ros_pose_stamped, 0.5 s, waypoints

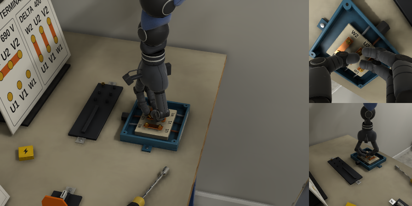R 682 -181 834, -1 -1 -100, 91 -42 0, 1, tips 0 -13 159, 15 12 161, -15 8 159. Base. Camera -25 680 1718, 50 -62 -60, -77 -64 2
pose: {position: {x: 0.6825, y: -0.1808, z: 0.8345}, orientation: {x: 0.842, y: 0.540, z: -0.005, w: 0.001}}
gripper: {position: 0.0008}
thumb: {thumb_x: 0.0000, thumb_y: -0.0131, thumb_z: 0.1586}
index: {index_x: 0.0152, index_y: 0.0120, index_z: 0.1605}
middle: {middle_x: -0.0152, middle_y: 0.0084, middle_z: 0.1589}
base: {forward: 0.0000, left: 0.0000, turn_left: 0.000}

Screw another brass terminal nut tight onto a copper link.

pose: {position: {x: 0.6810, y: -0.1788, z: 0.8347}, orientation: {x: 0.886, y: 0.463, z: -0.021, w: 0.009}}
gripper: {position: 0.0000}
thumb: {thumb_x: 0.0000, thumb_y: 0.0019, thumb_z: 0.1496}
index: {index_x: 0.0152, index_y: -0.0030, index_z: 0.1515}
middle: {middle_x: -0.0152, middle_y: -0.0023, middle_z: 0.1537}
base: {forward: -0.0001, left: 0.0001, turn_left: 0.000}
